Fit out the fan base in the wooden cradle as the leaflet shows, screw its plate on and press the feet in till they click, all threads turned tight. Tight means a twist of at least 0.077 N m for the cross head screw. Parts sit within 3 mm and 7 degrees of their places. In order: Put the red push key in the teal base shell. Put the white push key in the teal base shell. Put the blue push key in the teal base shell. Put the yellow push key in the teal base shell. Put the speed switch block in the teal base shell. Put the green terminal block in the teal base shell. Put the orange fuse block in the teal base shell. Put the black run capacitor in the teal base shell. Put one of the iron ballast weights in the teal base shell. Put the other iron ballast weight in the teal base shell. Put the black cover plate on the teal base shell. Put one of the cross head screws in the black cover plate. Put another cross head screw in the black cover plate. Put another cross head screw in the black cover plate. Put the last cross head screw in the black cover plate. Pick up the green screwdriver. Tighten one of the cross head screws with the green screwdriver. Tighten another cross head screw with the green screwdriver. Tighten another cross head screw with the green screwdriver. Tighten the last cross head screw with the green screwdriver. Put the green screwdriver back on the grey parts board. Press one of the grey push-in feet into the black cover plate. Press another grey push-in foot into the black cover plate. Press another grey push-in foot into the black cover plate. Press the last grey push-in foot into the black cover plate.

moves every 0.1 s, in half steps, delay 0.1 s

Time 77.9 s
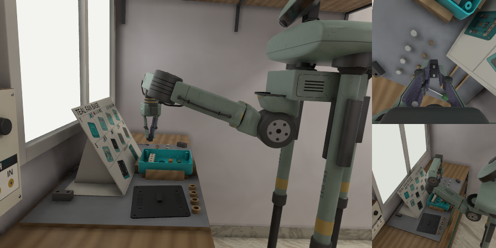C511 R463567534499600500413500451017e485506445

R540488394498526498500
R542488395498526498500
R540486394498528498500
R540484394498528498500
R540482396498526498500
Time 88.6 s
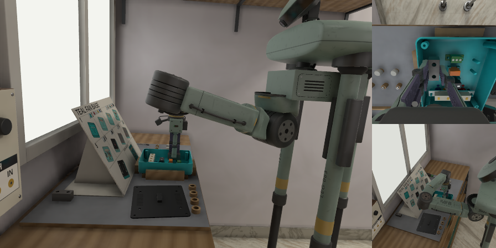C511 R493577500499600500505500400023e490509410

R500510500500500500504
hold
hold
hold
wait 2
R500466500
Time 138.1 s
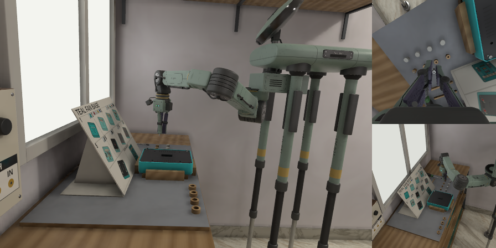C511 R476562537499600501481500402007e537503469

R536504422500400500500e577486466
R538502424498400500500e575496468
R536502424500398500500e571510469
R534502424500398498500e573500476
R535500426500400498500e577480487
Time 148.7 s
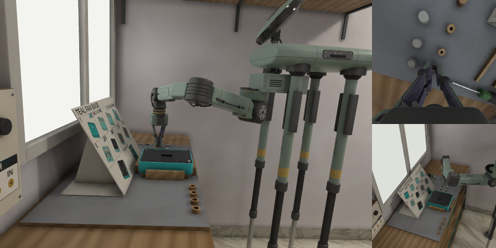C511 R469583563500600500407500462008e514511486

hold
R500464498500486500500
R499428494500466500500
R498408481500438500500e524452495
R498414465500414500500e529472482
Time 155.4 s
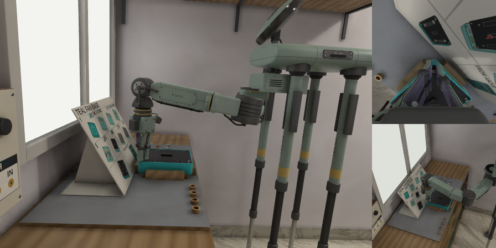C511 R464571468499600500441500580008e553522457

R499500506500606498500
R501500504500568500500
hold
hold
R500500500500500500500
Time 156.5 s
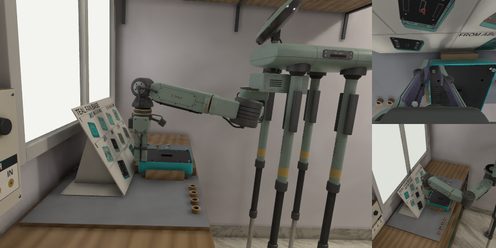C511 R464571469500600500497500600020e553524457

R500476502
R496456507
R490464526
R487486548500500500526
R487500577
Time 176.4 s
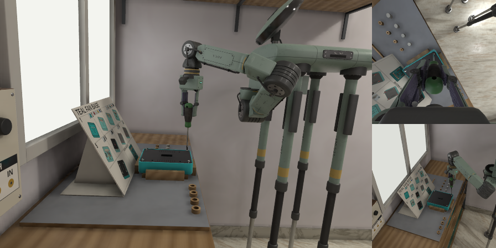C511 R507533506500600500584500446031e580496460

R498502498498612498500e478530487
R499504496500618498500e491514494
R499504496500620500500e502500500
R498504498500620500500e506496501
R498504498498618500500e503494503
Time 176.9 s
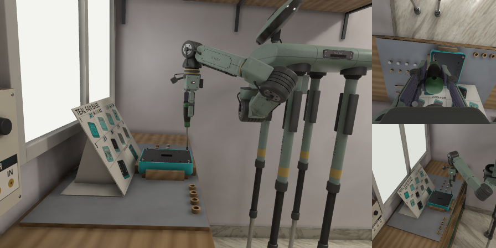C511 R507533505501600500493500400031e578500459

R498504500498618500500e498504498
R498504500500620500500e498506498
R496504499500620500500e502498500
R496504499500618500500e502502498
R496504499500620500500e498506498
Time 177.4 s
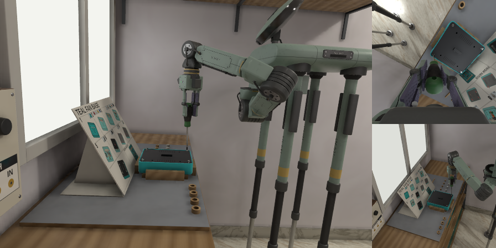C511 R506533505500600499408500460031e578500459

R498504502500620500500e500504498
R498504502500622500500e504502499
R498504502500618500500e504502499
R498504502500616500500e504500499
R500504502500620500500e499508496
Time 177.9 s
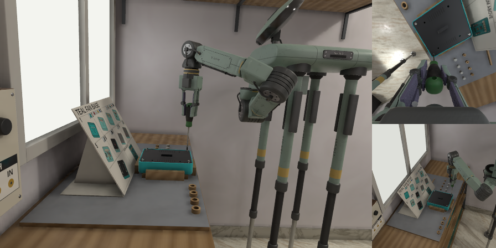C511 R506533506500600500423500564031e577500459

R500502502500620500500e499508496
R500504502500620500500e502502498
R502504502500620500500e491518494
R502504502500618500500e489520493
R500502500500610500500e483528492
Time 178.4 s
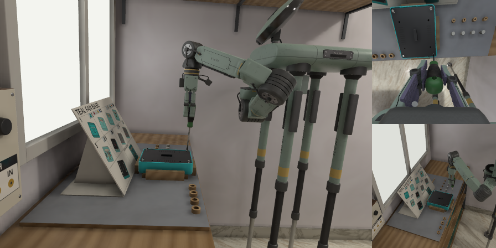C511 R506533506499600500522500598031e576503458

R500502500500570500500
R500502500500526500500
hold
hold
R500498500500494500500
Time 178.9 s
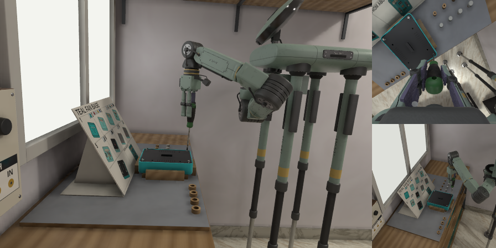C511 R506533506500600501551500586031e574506457

R500496500500480500500
R498496500500442500500e522462511
R498496500500402500500
R498498498500382502500e535450518
R498500498500382502500e522472511
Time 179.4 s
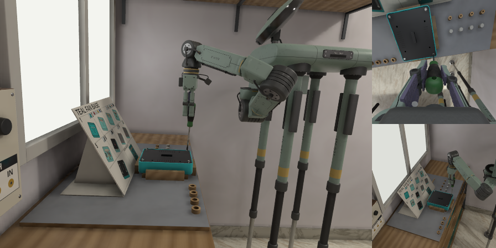C511 R506533506499600500489500599031e579497460

R498500498502382502500e509490504
R500498498502380500500e502500500
R500498498500378500500e500500500
R500500498500378500500e498502500
R500500498500380500500e498502498
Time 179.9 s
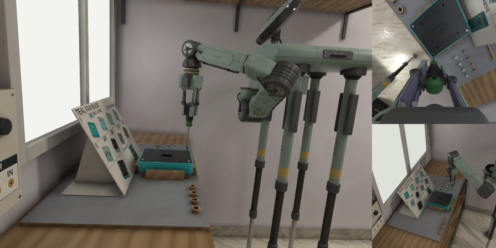C511 R506533506499600500406499535031e580495461

R502500498500378500500e498504498
R502500498500380500500e498502500
R502500498500380502500e502498502
R502498498500378502500e503494503
R502500500500378500500e502498500
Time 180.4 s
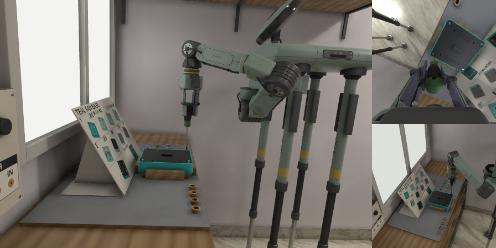C511 R506533505500600499428499430031e581495461

R502500500500380500500e498502500
R502500500500378500500e498502500
R502498502500378500500e498502498
R502500502500378500500e498504498
R502500502500378500500e498504498
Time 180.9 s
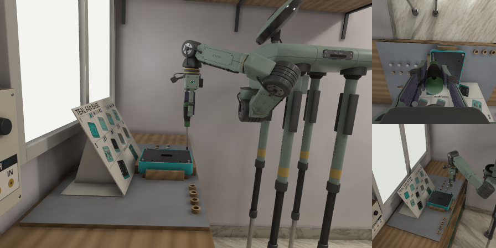C511 R507533506501600500531499405031e580496460

R502500502500382500500e500504498
R500502502500404502500e506496501
R500506502500434500500e504498501
R500506500500506500500
R500504498500576500500e481534485
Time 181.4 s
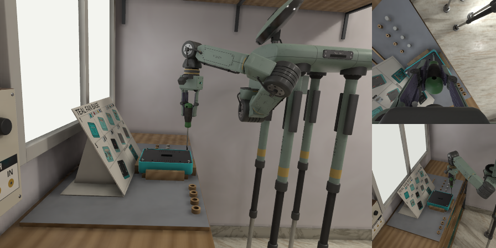C511 R507533506501600500581500441031e580497460

R500502498500610500500e487518493
R498502498500618500500e493512496
R498502498498620500500e496506499
R498502498498616500500e502498500
R498502498500620500500e508492502
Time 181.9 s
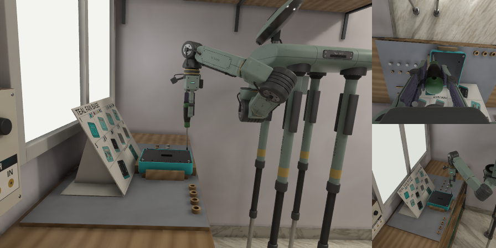C511 R507533506501600499489499401031e578500459

R497502497500616500500e500500500
R497502497500616500500e496506499
R496502499498616500500e498502500
R498502500500620500500e500500500
R498502502500618502500e504498501
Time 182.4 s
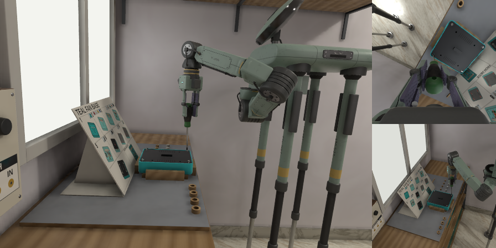C511 R506534505500600500407500464031e578500459

R498502502500616500500e498506498
R498502502500618500500e497506497
R498502502500618500500e502498500
R498502502500616500500e502498500
R500502502500618500500e502500500
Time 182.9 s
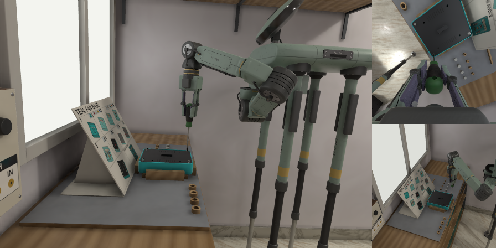C511 R506534506499600500424500565031e578500459

R500502502500618500500e502502498
R500502502500616500500e501506496
R502502502500616500500e489520493
R502502502500618500500e487522493
R502502502500608500500e482532490
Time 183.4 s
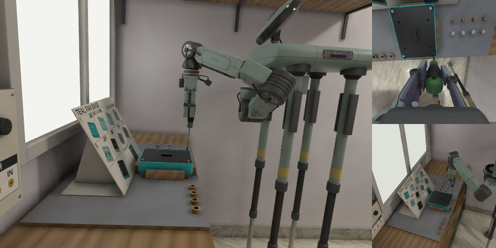C511 R506534506500600501522500598031e576503458

R500502502500570500500
R500502500
R500502500502504500500
hold
R500502500500500500500
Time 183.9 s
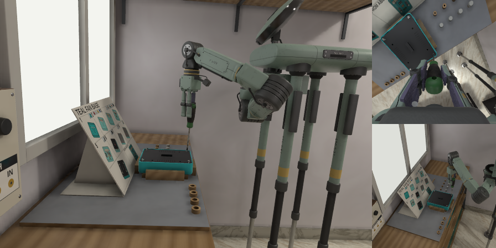C511 R506534506500600501551499586031e573507457

R500502502500498500500
R500498500500494500500
R498496500500482500500
R498494500500442500500e522462511
R498496500500400500500
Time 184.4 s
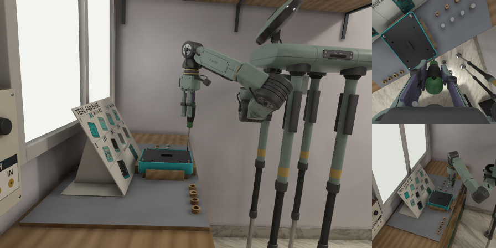C511 R506533506500600501533499594031e575503458

R500498498500382502500
R498500498500380502500e524468512
R498500498500378502500e505492503
R498500498502380500500e498504498
R500500498502382500500e498506498
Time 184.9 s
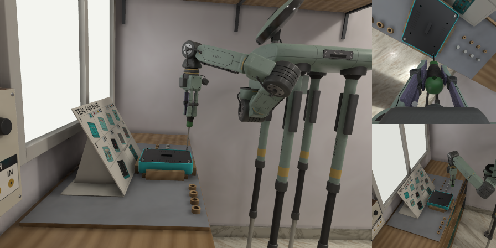C511 R505533506499600500430499571031e580496460

R500498498500382502500e500502500
R500498498500380500500e503494503
R502500498500378500500e502496502
R502500498500378500500e500500500
R502500498500380500500e498504498
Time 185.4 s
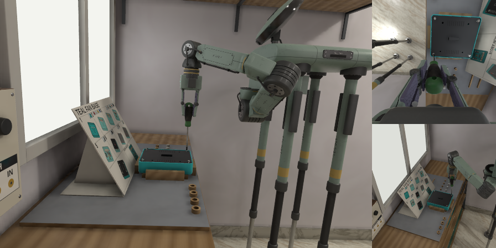C511 R506533505500600499405499468031e581495461

R502498498500380500500e498502498
R502500500500380500500e498504498
R502500500500378502500e502500500
R502500500500378500500e503496503
R502498502500380500500e502496502
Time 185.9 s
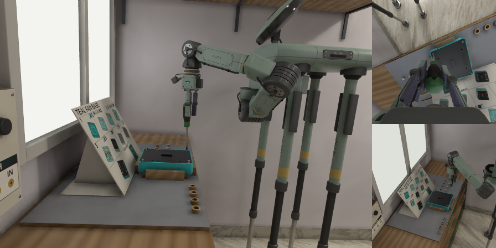C511 R506533505501600500488500401031e581495461

R502500502500380500500e500500500
R502500502500382500500e498502498
R502500502500382500500e498504498
R502504502500400500500e502500500
R500506502500434500500e500504498
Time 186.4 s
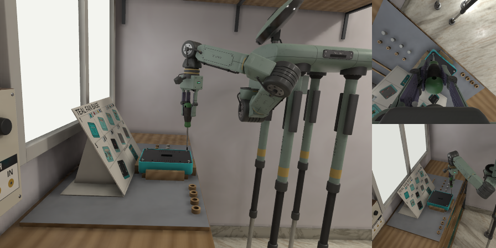C511 R507533506501600500579500439031e581496461

R500504500500504500500e484528488
R500504498500574500500e478534487
R500502498500606500500e485522493
R498502498500612500500e498502500
R498502498498616500500e502494502
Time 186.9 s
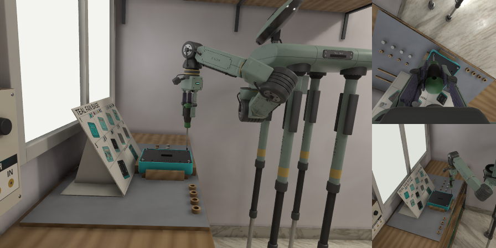C511 R507534506501600500535500406031e578500459

R498502498500612500500e504496501
R498502498500612500500e502498500
R497502497500612500500e498502500
R496502499498612500500e498502500
R496502499498612500500e500500500
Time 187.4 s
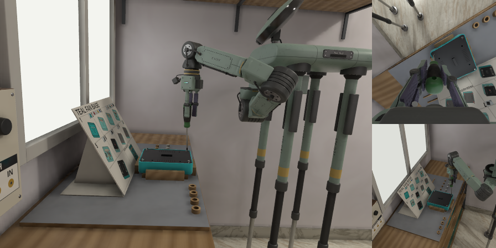C511 R506534505501600499436500423031e578500459

R498502500500612500500e504500499
R498502500500610500500e500504498
R498502502500612502500e498504500
R498502502500610500500e500500500
R498502502500614500500e502498500
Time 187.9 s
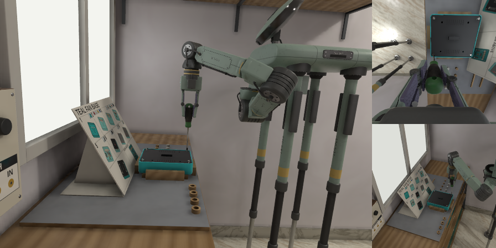C511 R506534506500600500401500515031e578500459

R498502502500612500500e500504498
R498502502500614500500e498506498
R500502502500610500500e502500500
R500502502500610500500e504496501
R502502502500612500500e495512495
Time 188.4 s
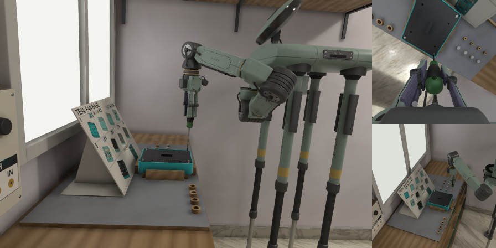C511 R506534506499600500464500593031e578500459

R500502502500598500500e489518493
R500502502500584500500e495510497
R500502502500562500500
R502502502502544500500e495514495
R500502500502524500500
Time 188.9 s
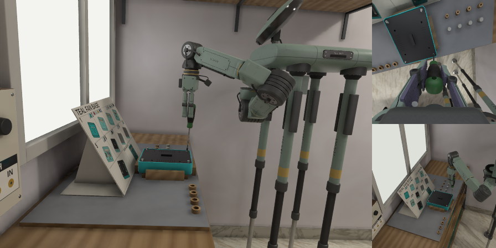C511 R506534506500600500528500596031e576503458

hold
R500502502
hold
hold
R500500502502496500500
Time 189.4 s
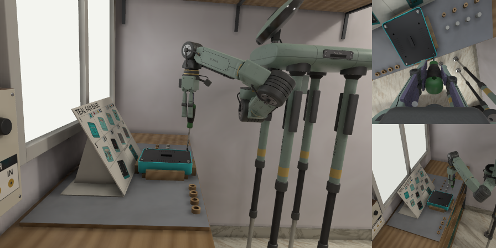C511 R506534506500600500530500595031e576503458

R500498502502488500500
R500492502502488500500
R500486502502488500500
R500474500502468500500
R501468496500442500500
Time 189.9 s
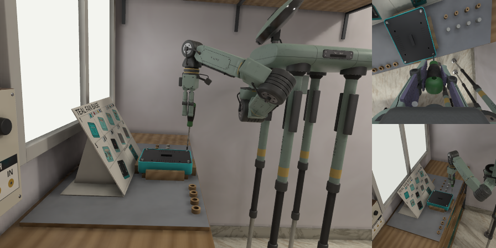C511 R506531506499600501515499599031e577500459

R502470490500416500500e521460517
R502478484500400500500e511486507
R501488480500396500500e510496502
R499496475502394498500e512498501
R501500476500392498500e513504497
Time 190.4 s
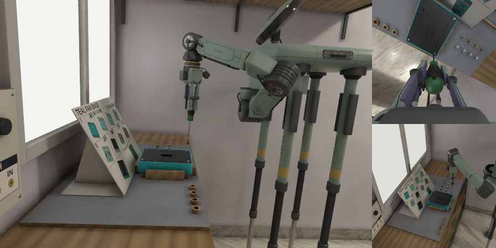C511 R506526502500600501432499573031e581495461

R501502476500394500500e515502499
R501502476500392500500e516500502
R501502476500392500500e513504499
R501502478500394500500e510502500
R501502478500394500500e512500501
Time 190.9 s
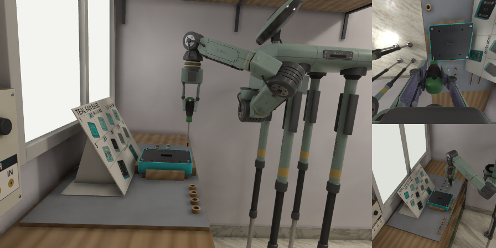C511 R506527496499600501401499484031e585496461

R503500478500392498500e509504498
R503500478500392498500e510500500
R501500478500392500500e510500500
R501498478500394500500e512498501
R501498478500394500500e510500500
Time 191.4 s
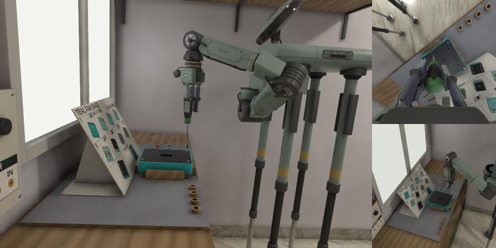C511 R507527490500600501461501408031e587496461

R501500478500392500500e508502500
R501500478500392500500e506500501
R501500478500394500500e506502499
R501500478500394500500e508502500
R501498478500392500500e508500502
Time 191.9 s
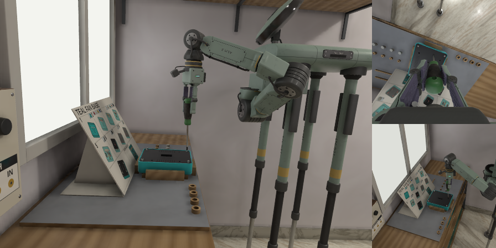C511 R507527483499600501557501418031e589496461

R501496478500394500500e508498502
R501496478500394500500e504502499
R503498478500392500500e504502499
R501498478500394500500e504502499
R501496476500394500500e506498501
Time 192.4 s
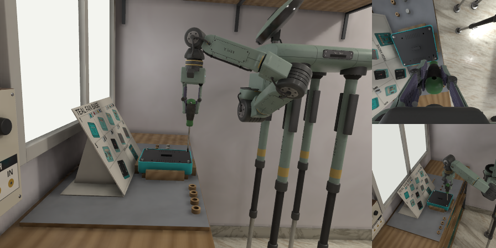C511 R507526477499600500600501503031e591496461

R501500476502392498500e506500501
R501506476502392498500e506500501
R501512480500396500500e508502500
R501520488498408500500e510498502
R501524494500424500500e510502500
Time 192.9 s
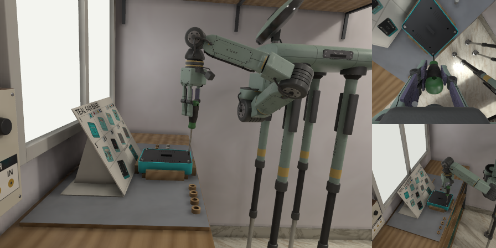C511 R508529472499600501555500583031e593496461

R500514498500456500500e506504499
R500504500500484500500
hold
hold
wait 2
R500506500
